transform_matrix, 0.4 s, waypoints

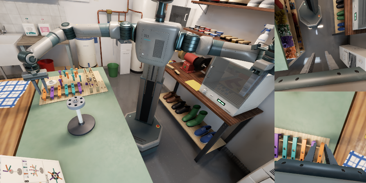R 574 -647 979, -1 1 -100, 78 -63 -1, 34. L 362 552 1273, -1 1 -100, -70 71 1, 44. Base. Camera 1021 192 1595, -76 -23 -60, -36 93 10
right matrix: 0.629 0.778 -0.006 0.574 0.778 -0.629 0.010 -0.647 0.004 -0.010 -1.000 0.979; gripper: 0.034
left matrix: -0.709 -0.705 -0.008 0.362 -0.705 0.709 0.005 0.552 0.002 0.009 -1.000 1.273; gripper: 0.044
base: 0.000 0.000 0.000

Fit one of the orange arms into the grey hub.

right matrix: 0.675 0.738 -0.004 0.569 0.738 -0.675 0.002 -0.674 -0.001 -0.004 -1.000 0.954
left matrix: -0.705 -0.709 -0.009 0.362 -0.709 0.705 0.000 0.552 0.006 0.007 -1.000 1.273
